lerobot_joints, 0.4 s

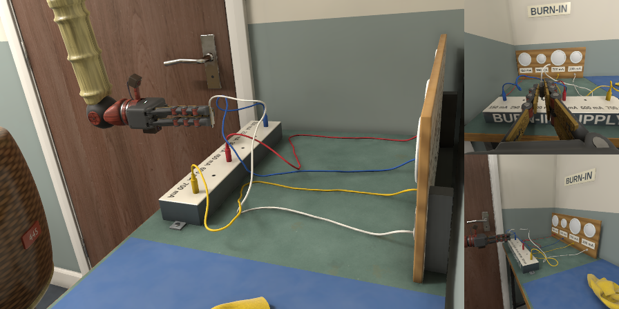R joints -56 26 62 87 -106 88 -4, 521 256 124, 95 -30 -2, -30 -95 0, 11. Torso joints 260. Base. Camera 689 -670 411, -12 91 -39, 99 8 -12
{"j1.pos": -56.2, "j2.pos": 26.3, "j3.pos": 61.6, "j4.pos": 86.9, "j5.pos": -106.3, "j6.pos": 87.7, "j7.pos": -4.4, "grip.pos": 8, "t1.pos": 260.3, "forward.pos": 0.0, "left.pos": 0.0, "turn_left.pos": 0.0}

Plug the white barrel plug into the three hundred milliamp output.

{"j1.pos": -50.8, "j2.pos": 31.8, "j3.pos": 61.5, "j4.pos": 82.0, "j5.pos": -111.9, "j6.pos": 88.9, "j7.pos": -3.8, "grip.pos": 0, "t1.pos": 260.5, "forward.pos": -0.1, "left.pos": 0.0, "turn_left.pos": 0.0}
